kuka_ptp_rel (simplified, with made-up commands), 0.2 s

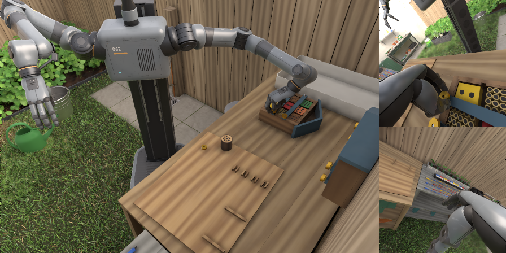R joints 51 126 -34 143 109 -46 28, 452 -260 353, 0 1 -100, 94 34 0, 96, tips 17 -13 122, 29 106 123, 6 107 125, -18 107 121. L joints -40 68 38 83 111 -103 -113, 206 626 99, 0 -1 -100, -8 100 -1, 16, tips 18 -30 123, 25 -62 124, 6 -62 124, -13 -42 57. Torso joints 662. Base. Camera 1196 234 946, -73 -1 -68, 3 100 -5

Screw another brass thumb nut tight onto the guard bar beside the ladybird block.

R: PTP_REL {A1 -0.12, A2 -0.16, A3 0.05, A4 -0.03, A5 -0.20, A6 -0.05, A7 0.13}
L: PTP_REL {A1 0.42, A2 0.10, A3 -0.35, A4 -0.31, A5 -0.17, A6 -0.29, A7 -0.43}
L: GRIP(1.0)
L: SET_thumb({thumb_x -0.5, thumb_y 1.3, thumb_z 0.4})
L: SET_index({index_x 0.0, index_y -1.0, index_z 0.1})
L: SET_middle({middle_x 0.0, middle_y -1.8, middle_z 0.2})
L: SET_ring({ring_x -0.1, ring_y -1.3, ring_z -1.3})
